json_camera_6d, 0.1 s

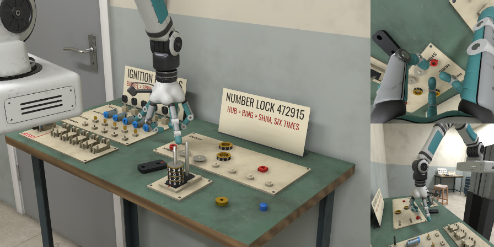R -49 20 1464, 1 94 34, 83 -20 52, 31, tips 0 -23 133, 111 -36 131, 14 19 132, -14 19 132, -112 -37 129. Base. Camera 593, -1 -94 -35
{"arm": {"position": [-0.049, 0.020, 1.464], "rotation": [-0.558, -0.279, 0.782, 0.830, -0.202, 0.520], "gripper": 0.031, "thumb": [0.000, -0.023, 0.133], "index": [0.111, -0.036, 0.131], "middle": [0.014, 0.019, 0.132], "ring": [-0.014, 0.019, 0.132], "little": [-0.112, -0.037, 0.129]}, "base": [0.000, 0.000, 0.000]}

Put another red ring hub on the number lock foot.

{"arm": {"position": [-0.048, 0.048, 1.477], "rotation": [-0.579, -0.279, 0.766, 0.815, -0.213, 0.539], "gripper": 0.031, "thumb": [0.000, -0.023, 0.133], "index": [0.114, -0.037, 0.128], "middle": [0.013, 0.019, 0.132], "ring": [-0.014, 0.019, 0.132], "little": [-0.112, -0.037, 0.129]}, "base": [0.000, 0.000, 0.000]}
